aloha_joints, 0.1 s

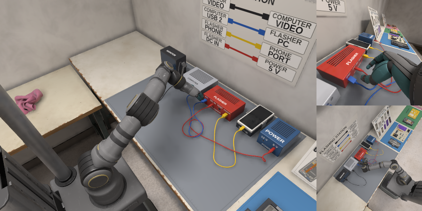R joints 11 50 54 77 -88 87 158, 614 77 97, 56 -2 -83, -5 -100 -1, 12, tips 13 22 104, 13 56 105, 5 37 62. Torso joints 491. Base. Camera 82 -457 796, 35 62 -70, 81 -58 -11
[0.191, 0.870, 0.946, 1.351, -1.528, 1.510, 2.765, 0.14, 0.013, 0.022, 0.104, 0.013, 0.056, 0.105, 0.005, 0.037, 0.062, 0.491, 0.000, 0.000, 0.000]

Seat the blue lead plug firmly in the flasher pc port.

[0.116, 0.924, 0.923, 1.274, -1.539, 1.535, 2.762, 0.21, 0.013, 0.018, 0.104, 0.013, 0.059, 0.105, 0.006, 0.037, 0.063, 0.491, 0.000, 0.000, 0.000]
